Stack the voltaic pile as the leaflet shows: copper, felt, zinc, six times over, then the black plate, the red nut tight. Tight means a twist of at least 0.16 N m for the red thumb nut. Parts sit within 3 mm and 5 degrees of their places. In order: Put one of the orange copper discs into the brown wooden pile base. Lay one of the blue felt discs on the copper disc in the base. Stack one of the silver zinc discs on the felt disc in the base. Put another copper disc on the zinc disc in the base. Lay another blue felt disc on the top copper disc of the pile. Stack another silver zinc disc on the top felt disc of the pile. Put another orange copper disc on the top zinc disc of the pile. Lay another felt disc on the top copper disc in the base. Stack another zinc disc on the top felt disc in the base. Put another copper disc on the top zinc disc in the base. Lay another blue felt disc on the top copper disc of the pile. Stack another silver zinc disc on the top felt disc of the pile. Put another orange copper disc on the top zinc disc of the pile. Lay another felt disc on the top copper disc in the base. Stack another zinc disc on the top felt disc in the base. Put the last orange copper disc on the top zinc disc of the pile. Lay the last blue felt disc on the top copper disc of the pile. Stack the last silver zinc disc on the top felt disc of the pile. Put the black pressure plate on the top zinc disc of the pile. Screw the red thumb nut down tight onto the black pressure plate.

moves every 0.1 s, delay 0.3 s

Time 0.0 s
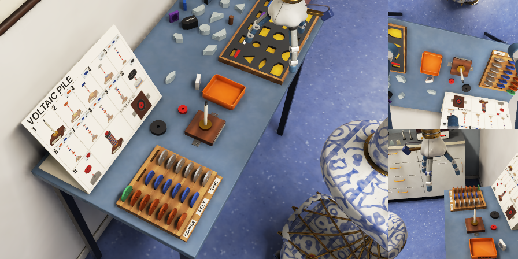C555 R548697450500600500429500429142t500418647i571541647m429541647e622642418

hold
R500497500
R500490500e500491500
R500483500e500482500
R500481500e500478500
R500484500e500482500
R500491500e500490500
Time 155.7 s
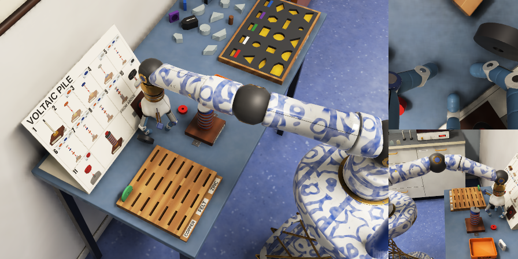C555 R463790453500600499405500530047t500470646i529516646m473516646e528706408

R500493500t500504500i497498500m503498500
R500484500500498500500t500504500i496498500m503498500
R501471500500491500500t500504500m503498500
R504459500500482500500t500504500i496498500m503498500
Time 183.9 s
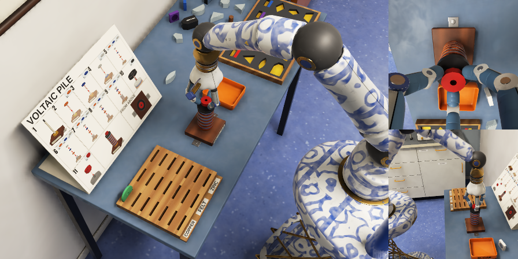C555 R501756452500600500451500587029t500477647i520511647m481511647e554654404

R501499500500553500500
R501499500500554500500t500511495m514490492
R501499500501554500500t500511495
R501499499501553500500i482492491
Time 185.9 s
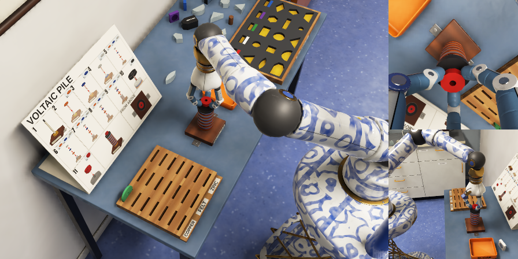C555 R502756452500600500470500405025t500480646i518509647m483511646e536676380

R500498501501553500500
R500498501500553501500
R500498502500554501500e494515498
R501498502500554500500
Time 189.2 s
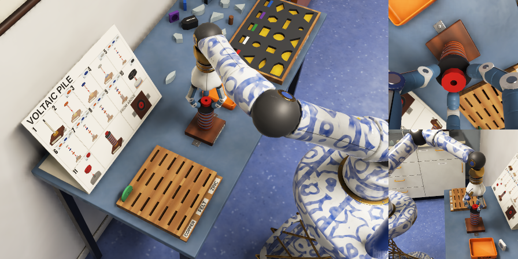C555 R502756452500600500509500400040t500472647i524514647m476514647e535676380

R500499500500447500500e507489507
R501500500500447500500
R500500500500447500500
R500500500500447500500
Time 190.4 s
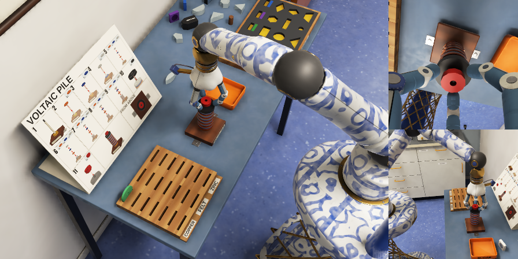C555 R501757452501600499557500582040t500472647i524514647m476514647e546661393

R500500499499450500500
R500499500500469500500
R500499500500490500500
hold
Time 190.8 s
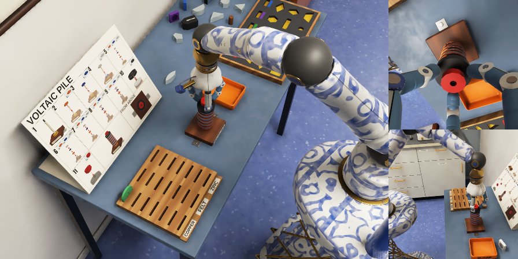C555 R501757452501600500479500598040t500472647i524514647m476514647e550657398

hold
R500500500500502500500t500504500i498498500m503498500
R500499500500503500500t500506500i496497500m505497500
R500499500500504500500t500506500i496497500
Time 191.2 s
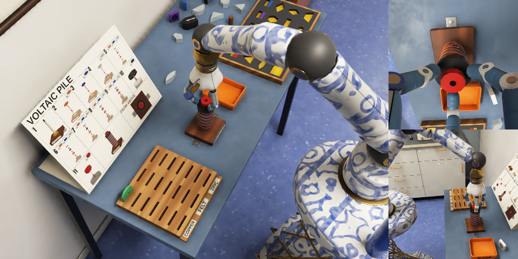C555 R501757452500600500453500588040t500472647i524514647m476514647e551656400

R501499500500505500500t500506500i495497500m505497500
R501500500500507500500t500506500i495497500m505497500
R500500501500511500500t500501500i498499500m501500500
R500500501500522500500t500506497i493496497m506496497e494505493
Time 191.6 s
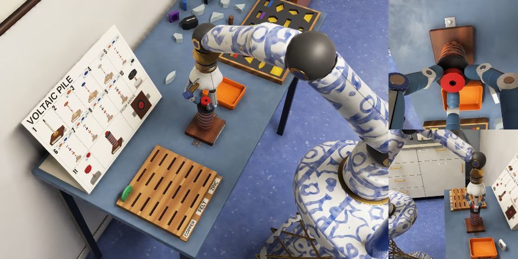C555 R501756452500600500456500590031t500477647i521512647m480512647e551656400

R500500500500534500500t500511494i487494493m512492493
R500500500500543500500t500515493i483491491m516489491
R500500500500548500500m515489491
R500499500501551500500
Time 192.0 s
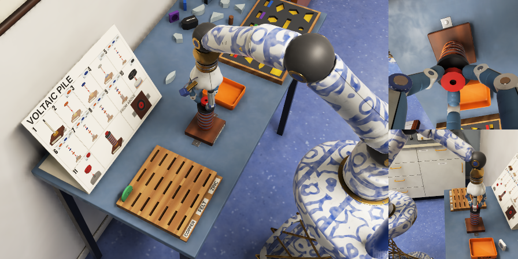C555 R501756452501600500482500598026t500479647i519511647m482511647e549658397

R500499500501552500500m514489492
R500499501500552500500
R500499501500552500500
R500499500501552500500e490511487
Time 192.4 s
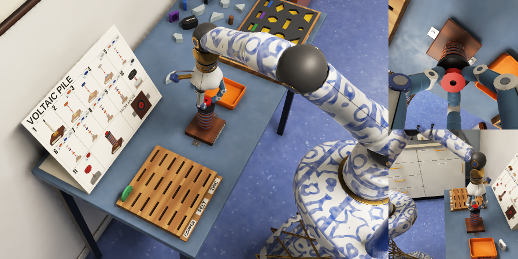C555 R501757452501600499545500589025t500480647i518511646m483511646e547660394

R500499500501551500500
R500499501500551500500
R500499501500552500500
R500499500501552500500
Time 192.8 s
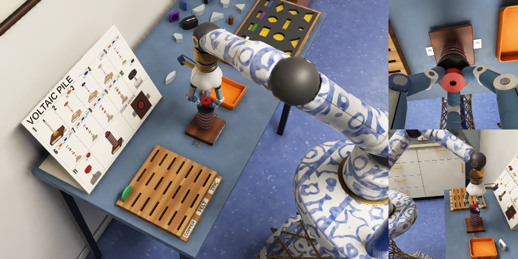C555 R502757452500600499595500530025t500480647i518511646m483511646e543664389

R500499500501552500500i486490492m514488492e492514489
R500499501500551500500
R500499501500551500500
R500499501500552500500
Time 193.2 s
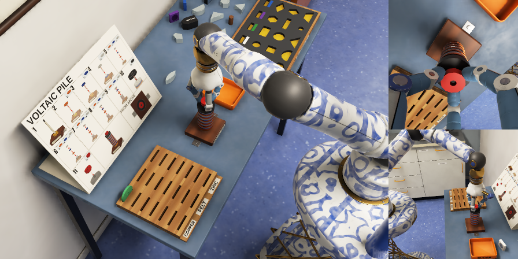C555 R502757452499600500589500454025t500480647i518511646m483511646e539669384

R500499501500552500500
R500499501500552500500e492515493
R500499501500552500500
R500499501500552500500m513487492
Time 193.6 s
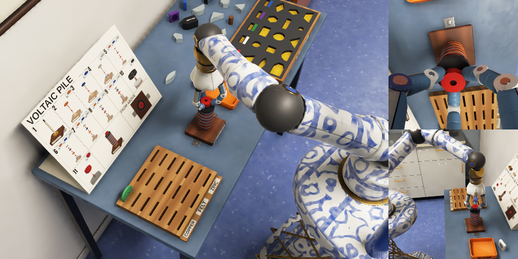C555 R501757452499600500530500404025t500480647i518511646m483511646e536675381

R501499501500552500500
R501499501500551500500
R501499501500551500500e495514497
R501499501500552500500
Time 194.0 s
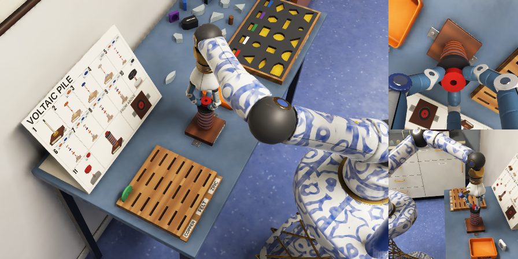C555 R501757452499600500452500412025t500480647i518510646m483511646e533681378

R501499501500552500500
R501499501500552500500
R501499500500552500500i484491492m512486492e496512499
R500499500500552500500
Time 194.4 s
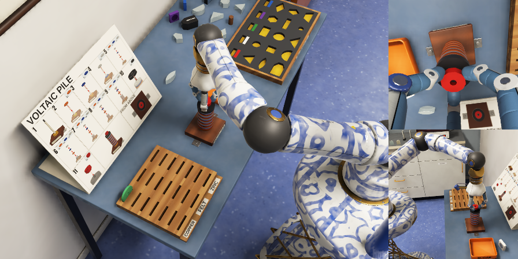C555 R502757452500600501404500472025t500480647i518510646m483511646e531687376

R501499501500552501500
R501499501500552501500
R501499501500548500500e497510500
R501498500500530500500
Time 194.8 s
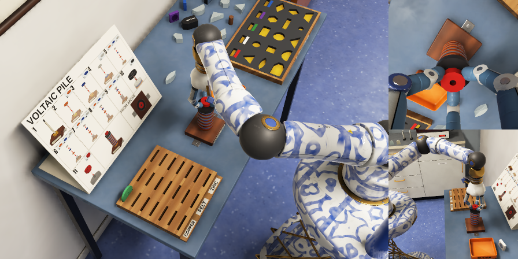C555 R501757452501600501413500548025t500479647i518510646m483510646e530692375

Ri486490492m513488492
Rt500512494i489492493m511489493
Rt500510496i491493496m508491495
Rt500508497i493495497m506493497
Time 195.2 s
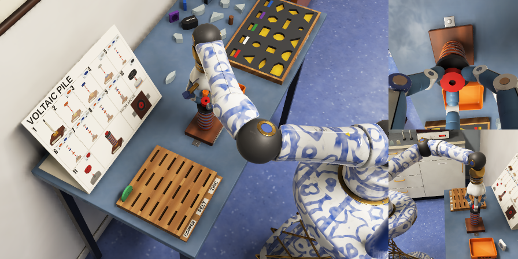C555 R502757452501600500460500592025t500479647i517510646m482509646e529695375

R501499500500498500500t500503499i497498499m502498499
R500499500500494500500t500499500i500500499m499500500
R500499500500486500500i501500500m499501500
R501499500500476500500t500499500i502500500m499501500
R501500500500463500500t500498500i502501500m498501500
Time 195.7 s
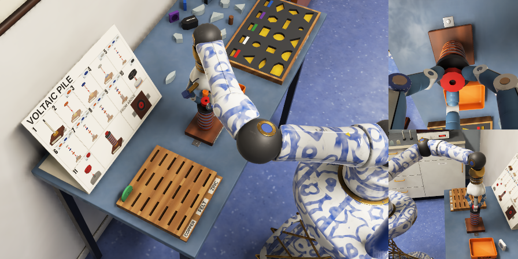C555 R502757452501600500460500592026t500479647i518511647m482510647e529695375

R500500500499452500500t500495499i505502499m495503499e502493501
R500499500500448500500t500495499i504502500m496503500
R500500500500447500500t500497499
R500500500500447499500
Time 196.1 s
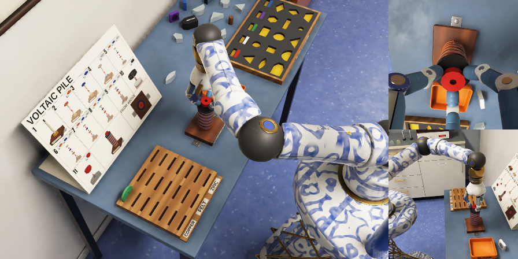C555 R502757452500600501429500571030t500476647i520512647m480511647e529692375

R500500500500447499500e503491502
R500499500500447500500
R500499500500447500500
R500500500500447500500
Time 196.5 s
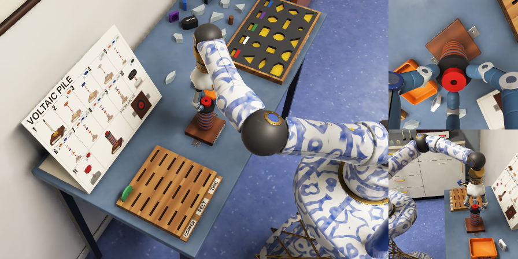C555 R502757452500600500400500498039t500472646i524514647m477513647e531688376

R500500500500447500500e504490503
R501500500500447500500
R500500500500447500500
R500499500501447500500
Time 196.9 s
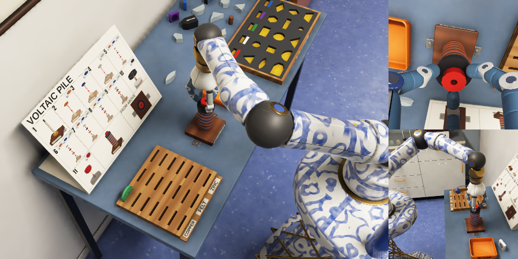C555 R501757452500600500433500426039t500472646i524514647m477513647e533682378

R500499500501447500500
R501500500500447500500
R501500500500447500500e506489507
R500499500500447500500
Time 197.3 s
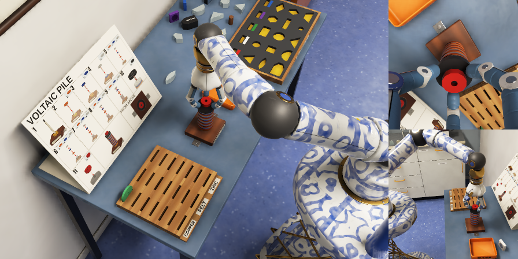C555 R501757452499600500507500400039t500472646i524514647m477514647e535677380

R500500499500447500500
R500500500500447500500
R500500500500447500500
R500499500500447500500
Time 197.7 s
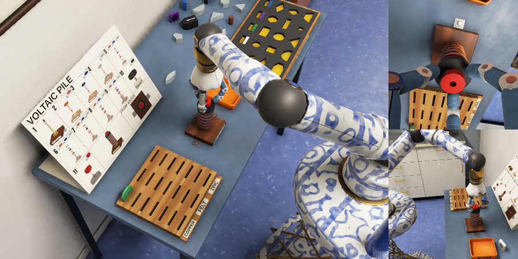C555 R502757452499600499578500437039t500472646i524514647m476514647e538671383

R500499500500447500500e507491508
R500500500500447500500
R500500500500447500500
R501500501500447500500
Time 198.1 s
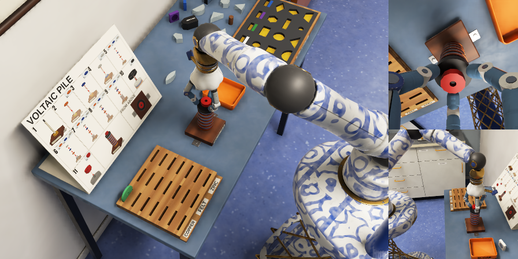C555 R501757452500600499599500513039t500472646i524514647m477514647e542666388

R500500500500447500500
R500500500500447500500
R500499500499448500500
R500499500499448500500e506494510
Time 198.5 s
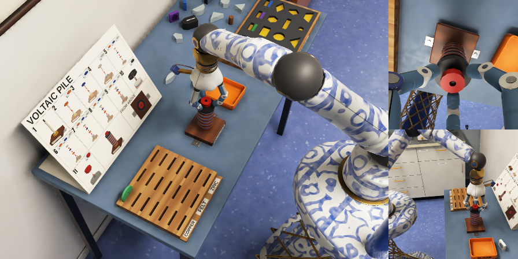C555 R502757452500600500558500581039t500472646i524514647m477514647e545661392

R500500500500451500500
R500500499500469500500
hold
hold
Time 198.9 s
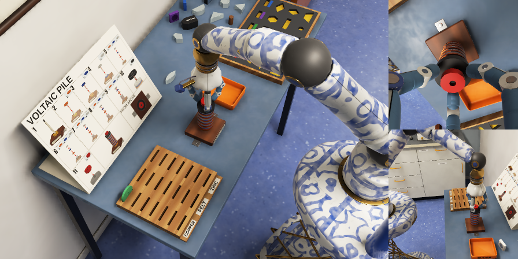C555 R501757452500600500482500598039t500472646i524514647m477514647e549658397

R500500500500500500500
hold
Rt500502501i497499500m503498500
R500499500500502500500t500504501i495497500m505497500
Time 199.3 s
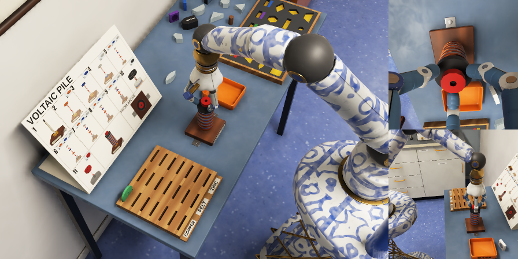C555 R501757452500600500455500590039t500472646i524514647m477514647e550657399

R500498500500504500500t500505500
R500498500500504500500t500506500i495497500m505497500
R500499500500504500500t500506500i495497500m505497500
R500500500500507500500t500505500i499500500m501500500
R500500500500511500500t500503498i495497497m505497497
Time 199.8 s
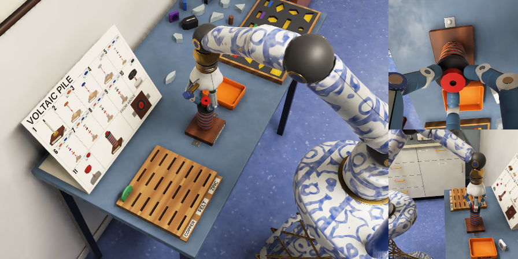C555 R501757452500600500458500591031t500475647i520512647m480511647e550657398

R500500500500522500500t500508496i488494494m511493494
R500500501500534500500t500512494i482490491m517489491
R500500500500542500500t500513494i482491491m517489491
R500500500500548500500m516489491
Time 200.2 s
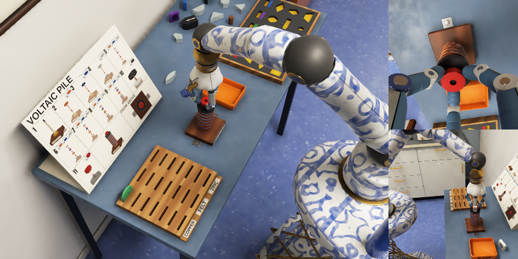C555 R501757452500600500468500595027t500479647i519511647m482512647e550657398

R500499500500550500500
R500499500501551500500
R500499500501551500500e490511487
R500499500500551500500
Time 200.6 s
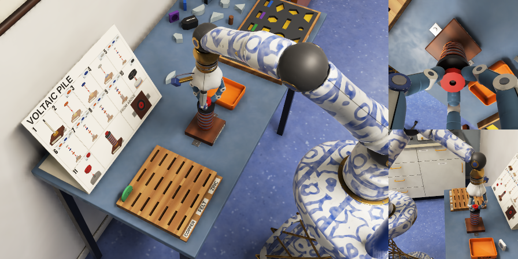C555 R501757452500600499529501596025t500479646i518510646m483511646e547660394

R500499500500551500500
R500499500501551500500
R500499500501551500500
R500499501500551500500
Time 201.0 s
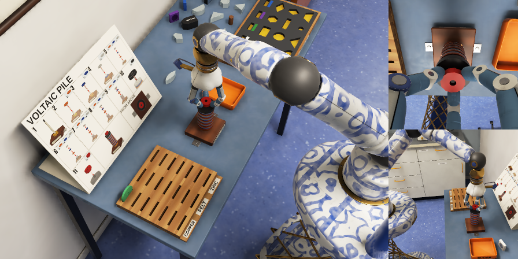C555 R502757452500600499588500548025t500479646i517510646m483511646e543664389

R500499501500551500500i484491491m515488491
R500499501500551500500e491514490
R500499501500550500500
R500499501501550500500
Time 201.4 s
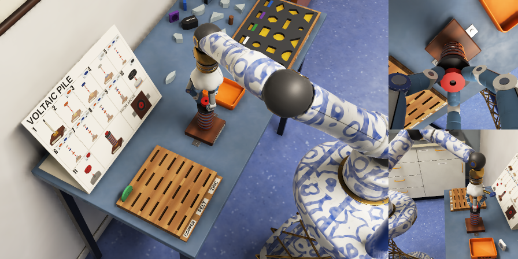C555 R502757452500600499596500472025t500479646i517510646m483511646e540668385

R500499501501551500500
R500499501500551500500
R500499501500551500500
R500499501500551500500e493515494
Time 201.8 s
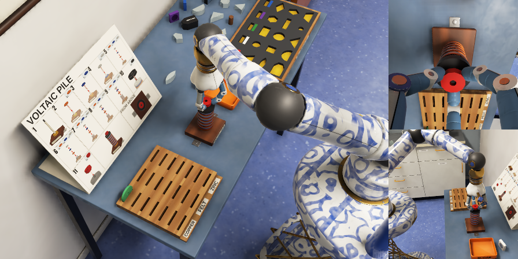C555 R502757452499600500549500413025t500480646i517511646m483511647e537674381

R500499501500551500500
R501499501500551500500
R501499501500551500500
R501499501500551500500
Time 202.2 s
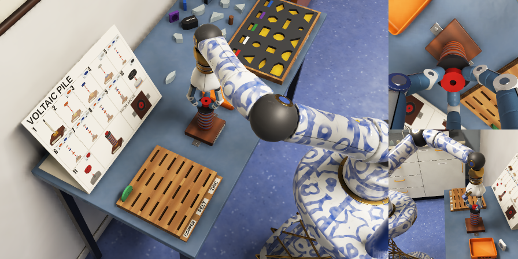C555 R502757452499600500474500404025t500480646i518510646m483511647e534680378

R501499501500551500500e495514498
R501499501500551500500
R501499501500551500500m514487491
R501499501500551500500
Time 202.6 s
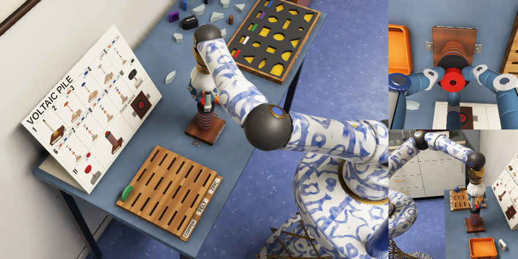C555 R501757452500600501409500459025t500479646i518510646m483511646e531687376

R501499501500551500500
R501499501500549500500e497510500
R501498501500537501500
R501499501500525500500
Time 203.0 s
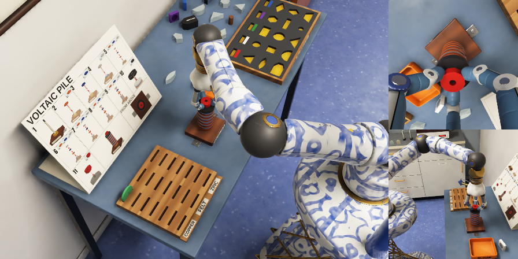C555 R501757452500600501403500525025t500479646i518510646m483510646e530690376

R501499500500520500500
R501498500500518500500
R501498500500518500500
R501499500500519500500
